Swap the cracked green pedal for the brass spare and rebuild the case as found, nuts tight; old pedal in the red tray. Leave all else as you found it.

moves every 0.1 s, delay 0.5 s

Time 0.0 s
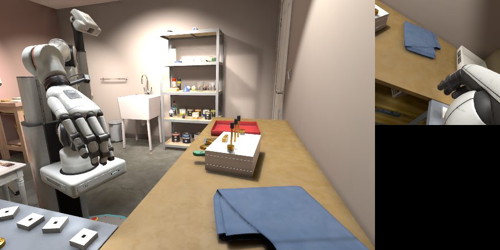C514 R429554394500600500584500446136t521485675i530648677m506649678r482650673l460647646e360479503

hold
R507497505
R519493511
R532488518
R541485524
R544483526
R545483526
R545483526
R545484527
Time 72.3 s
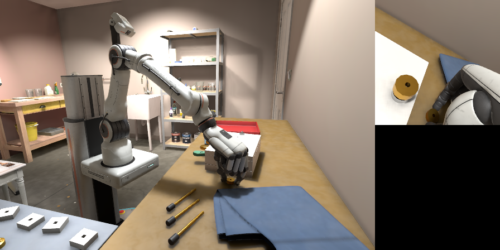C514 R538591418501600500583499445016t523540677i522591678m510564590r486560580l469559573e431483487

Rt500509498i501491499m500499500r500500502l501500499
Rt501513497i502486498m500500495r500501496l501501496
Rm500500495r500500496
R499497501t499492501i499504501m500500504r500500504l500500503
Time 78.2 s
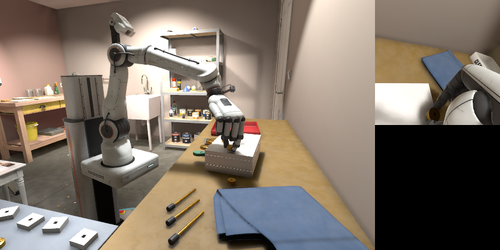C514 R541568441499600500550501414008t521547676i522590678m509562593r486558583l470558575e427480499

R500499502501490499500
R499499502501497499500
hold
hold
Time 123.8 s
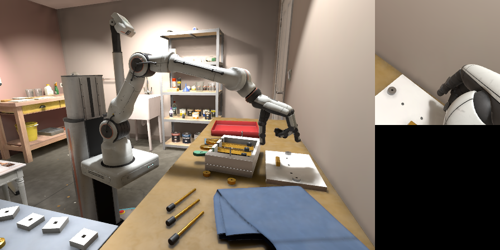C514 R591565449516599498596484475081t521497678i523639679m508560621r485556623l470559624e452491489

R487486501501509501500t500515501i500488501
R481492501501514502500t500512500i500490499l500500499
R477498501501517503500t500512500i500490500
R477499501502517503500t500513500i500488500
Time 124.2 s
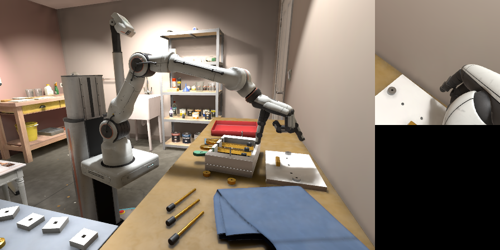C514 R591565449516599498596484475099t521485675i522648676m509562606r486555597l470555589e452491489

R477499501501517503500t500513500i500487500
R477499501501518503500t500511500i500489500
R477499502501518503500t500510500i500488500
R477499501501517504500t500510500i500488500
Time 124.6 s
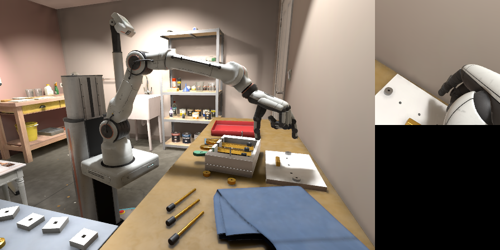C514 R586561450514599497592486463076t521501677i522633678m509562606r486557594l470555585e448488491

R477500501501517504500t500509500i500488500
R476499500501517504500t500509500i500490500
R476499501501517504500t500508500i500495500
R477500501502517504500t500503500i499496500
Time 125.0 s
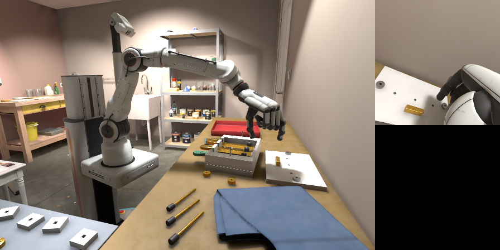C514 R577561450510599497579490439053t521516677i522618678m509562606r486557594l470555585e442485495

R479505501502516503500t500499500i499499500
R481515501501515503500t500504499i500493499m500500499r500500499l501500499
R485521501501510503500t500502500i500499500m500499500r499500500
R492522500501505502500t500504499i500495499m500500499l500500499
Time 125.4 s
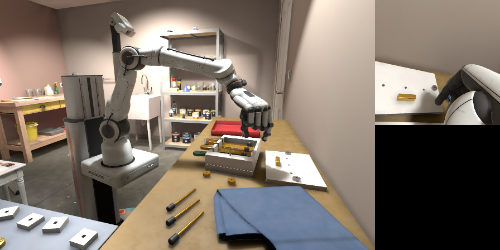C514 R567561450506600498561495421034t521528677i522604678m509562606r486557594l470555585e439483498

R496515499t500500501i500502500m500500501r500500501l500500501
R498507500t500499500
hold
hold
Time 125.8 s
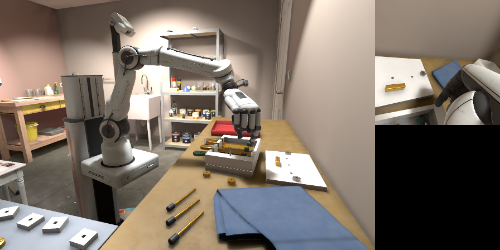C514 R558564451502600499540498408029t521531676i521600678m509562605r486557593l470555585e438483499

Rl500500499
hold
hold
R498499500
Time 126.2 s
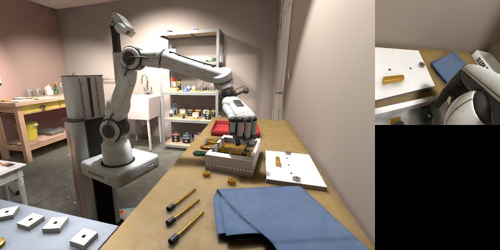C514 R556571451501600500535500407026t521533677i522599678m509562605r486557594l470555585e439484499

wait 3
R499507499
R499515498
R499518498
R498514499
R498507500
hold
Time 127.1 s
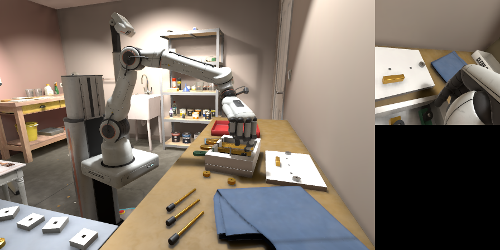C514 R556571451501600500536500407027t521533676i522600678m509562606r486557594l469555584e439483499

hold
hold
R500498498t500502500i499498500
R501498496t500504500i499496500
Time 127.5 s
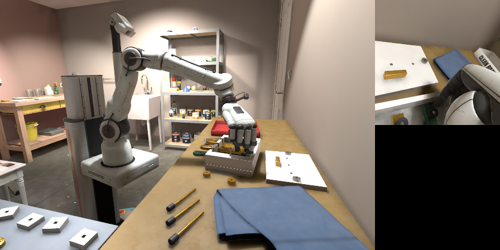C514 R556578451500600500536500407027t521533676i522600678m509562606r486557594l469555584e441484498

R501499495
R500500496t500503500i500495500
R500499497t500503500i500495500
R500499497t500503500i500496500
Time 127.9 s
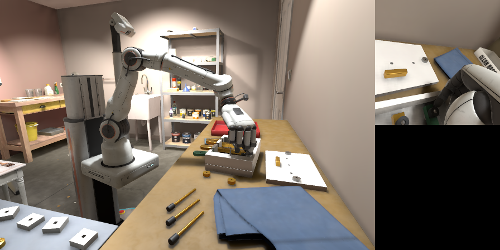C514 R556578451500600500536500407027t521533676i522600678m509562606r486557594l469555584e441484498

Rt500503500i500495500
Rt500503500i500495500
Rt500503500i500495500
Rt499503500i500495500
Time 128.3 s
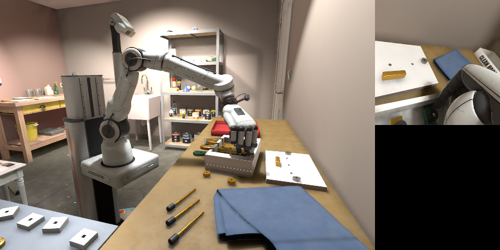C514 R556578449500600500536500407021t522537676i521595678m509562606r486557594l469555584e442485498

Rt499504500i500495500
Rt500504500i501495500
Rt500504500i500495500
Rt501500500i500499500
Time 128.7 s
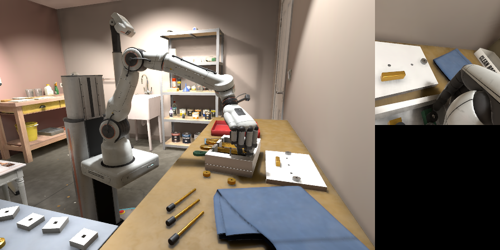C514 R557578448500600500536500407014t522540676i522590678m509562606r486557594l469555584e443485498

Rt501503499i501496498m500500499r500500499l501500499
Rt501507498i501492497m500500495r500500496l501501496
Rt500510498i501490497
Rm500500495r500500496l501501496
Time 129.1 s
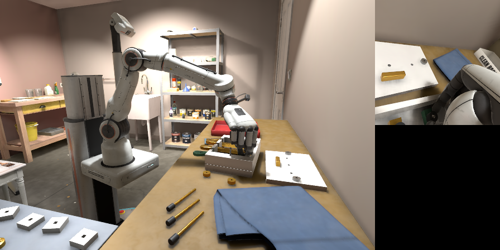C514 R557578448500600500536500407008t521544676i522584678m509562606r486557594l469555584e443485498

R499495500m500500495r500500496l501501496
R499487500r500500496
R498480497t501509497m500500496r500501496l500501497
R495481486m500500496r500501496l500501497
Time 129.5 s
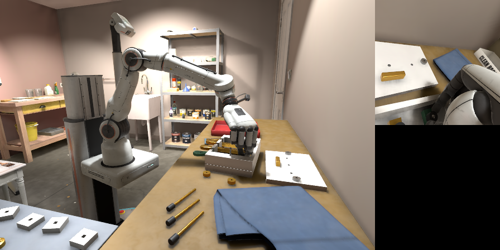C514 R557578448500600500536500407007t522545676i522583678m509562603r486557592l470556582e443485498

R493487476
R492494471t501509498m500500496r499501496l500501497
R492500474m500500496l500501497
R494506484
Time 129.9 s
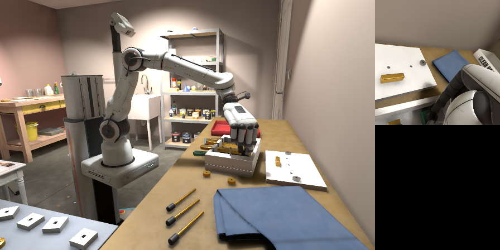C514 R557575448501600500536500407006t521545677i522583678m509562597r486557587l470557577e442485498

R497507495m500501497r500502498l500501499
R499505500
hold
Rr499502499
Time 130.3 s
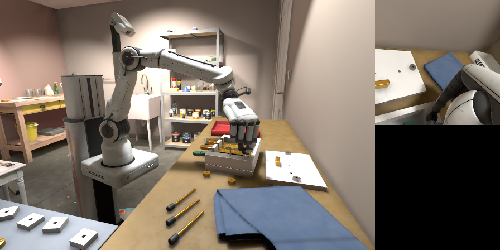C514 R554571438500600500536500407006t521545676i522583678m509563593r486558582l470559574e440484496

hold
Rt501506498i501494498r500501500
Rt500501500i500499500r500499500
Rt500499500i500501500
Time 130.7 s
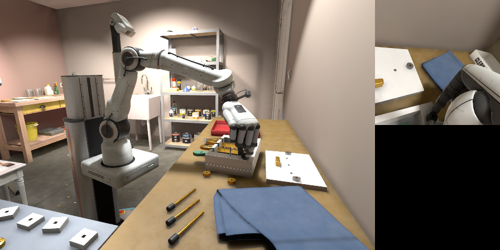C514 R554573435500600500536500407007t521545676i522583678m509564590r486560580l469560572e441484494

Rt500499500i500502500r500499500
Rt500498500i500502500
Rt500498500i499502500
Rt500494500i499509500m500500503r500499502l500499502
Rt500492500i499512500m500500506r500496505l501497507
Rt500495500m500499506r500498508l500498505
Rt501498500m500498510l501498507
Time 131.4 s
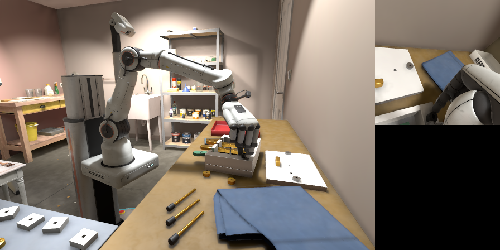C514 R554573435500600500536500407010t521543676i522584678m509564589r486560580l469560572e441484494

Rm500500506r500500504l501499506
Rm499502505r500500503l501498504
R498495500m499500503r500500503l500500502
R498485500m500499504r500500503l501500502
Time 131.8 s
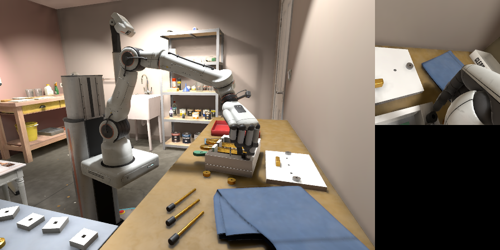C514 R554573435500600500536500407019t521538676i522592678m509564592r486558582l469558575e441484494

R499477500m500499504r500500503
R499476500r500500503
R499481500
R499490500
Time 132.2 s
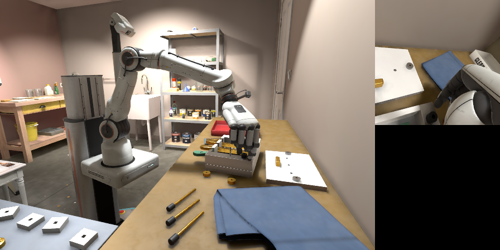C514 R554573435500600500536500407023t521536676i521598678m509563601r486557589l470556583e441484494

hold
hold
hold
Ri500501500
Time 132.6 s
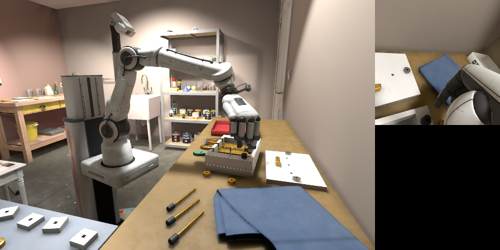C514 R553566435501600500536500407023t521536676i522598678m509562605r486557593l470556585e439484495

Rt500492502i500510502m500501506r500499503
Rt499476503i500525502m498511538r499498522l502496511
Rt500462501i504539500m496548565r496524563l500504543
Rt500460497i507537497m495581560r493570574l494541566
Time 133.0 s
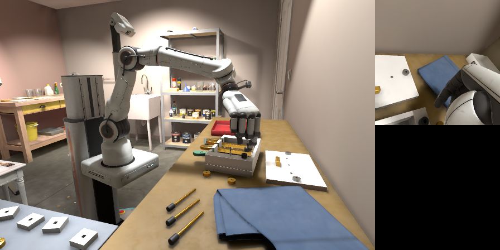C514 R554563435500600500536500407023t521536676i522598678m509562605r486557594l470556585e439484495

Rt501471496i507520498m499573532r497586551l487585550
Ri505511497m501540506r500558516l490579518
Ri502504499m502514500r502525499l495549492
Rr501514498l500518492
Rt498508501i501507498m500487501r500491500l498499501
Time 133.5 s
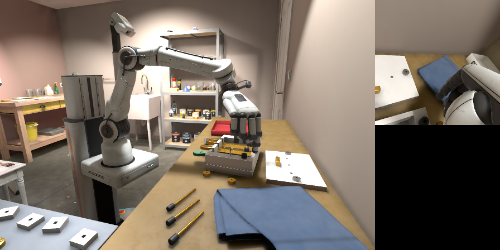C514 R554563435500600500536500407084t521506679i524632680m506589662r484564642l473554615e439484495

Rt496518503i501493502m499484501r498484502l496488505
Rt497533504i502485504m499484501r494484502
Rt499533503i501485504m500485500r495484501l497486505
Rt502527500i500484503m500485499r498484500l498486504
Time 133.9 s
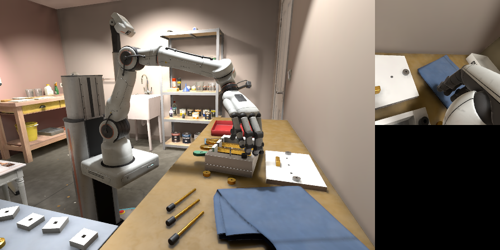C514 R553563435500600500536500407136t522484675i530645678m506648678r482640674l460638651e439484495

Rt502518498i499484502m500485498r501485499l499486503
Rt502511498i499484502m500487499r502485498l499486502
Rt501509498i500488501m500489500r502485498l500486501
Ri500492500r502485497l501486501
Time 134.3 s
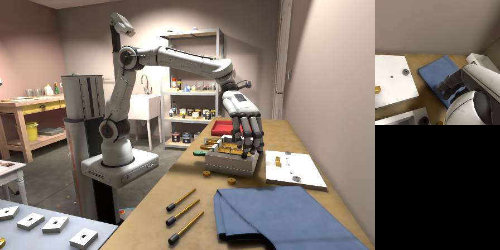C514 R554563435501600500536500407104t518509679i531637680m505632680r478628676l457625656e439484495

Ri500497500m500497500r502486496l503487500
Ri500498500r502486496l505487499
Ri500497500r502486495l505488499
Ri500498500r502487495l505488498
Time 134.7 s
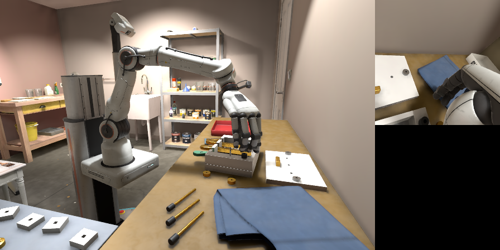C514 R554563435500600500536500407061t521533678i531618683m505612678r479607674l455607660e439484495

R496498502499501500500i500499499r502487494l505488497
R490495507498505500500i500499499r501487493l505488497
R483493514497510500500i500498499r501488493l505488496
R475496522495514499500i500495499r501488492l505489496
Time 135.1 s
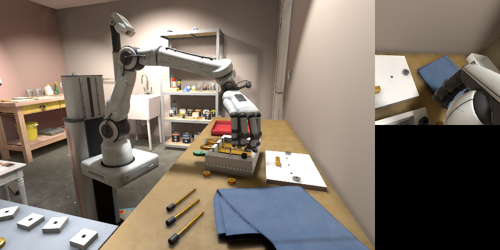C514 R554563435500600500536500407051t521538677i531612683m505608678r481588670l459589659e439484495

R470500525494517499500i499494499r502489492l505489495
R469502527495518500500i499494499r502489492l504491496
R469503527495519500500i500495499r501492492l503494496
R469503527495519500500i500496499
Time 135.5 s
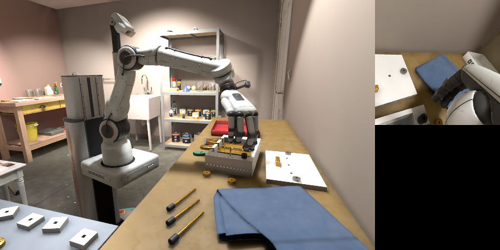C514 R551562437501600498531498405049t521538677i531609682m505608678r483570661l465574656e438483496

R469502527495518500500i500496499l502498498
R469503527495518501500i500497499r500499499l503497497
R470507525495518501500i500497499
R473516523496517501500i500497498l503497497
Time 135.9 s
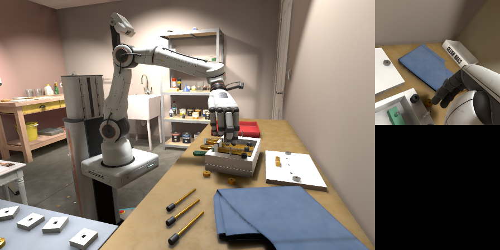C514 R539562448502599490505490401046t521538677i530603681m505608678r485556652l469560651e431481501

R478523519497514501500l503497497
R487524510498507501500l503497497
R494520503500503501500l504498497
R497511500l504498497
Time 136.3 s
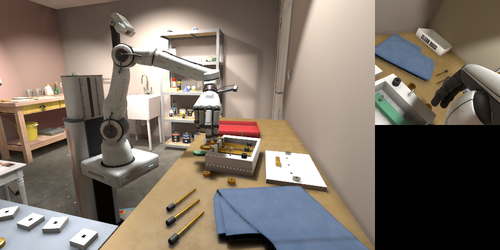C514 R526564459500598481478481404044t521538677i530598680m505608678r486553647l470556648e428480505

Rl504498497
Rl504498497
R499499500l504498496
R499502500l504498496
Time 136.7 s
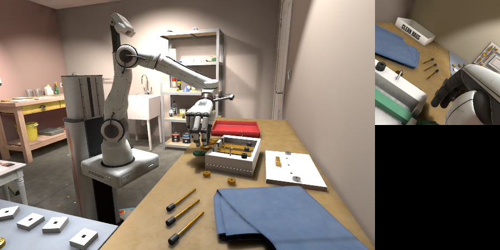C514 R518573466496597476463477410042t521538677i530595678m505608678r486553647l470554645e432481506

R499509500l504498496
R499516500l504497496
R499517500l504497496
R499516500l503498496
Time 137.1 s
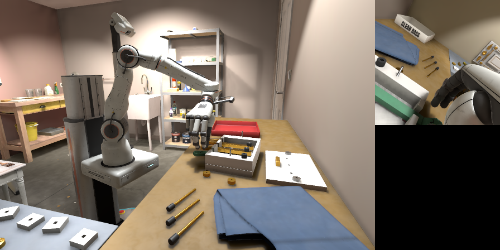C514 R518575466496597477463477410042t521538677i530595678m505608678r486553647l472552642e433481506

R499515500l503499497
R499512499l502499497
R499506499l502499496
Rl501499496
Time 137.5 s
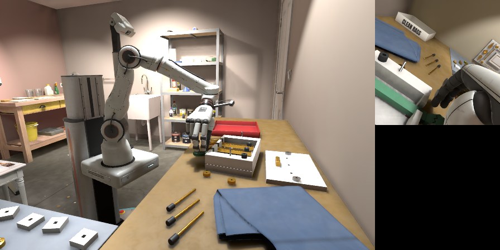C514 R518580466495597477463477410042t521538677i530595678m505608678r486553647l473549638e435482507

Rl501499496
Rl501498496
Rt500514500i500493500m500491500l501498496
Rt502525495i501485496l501498496
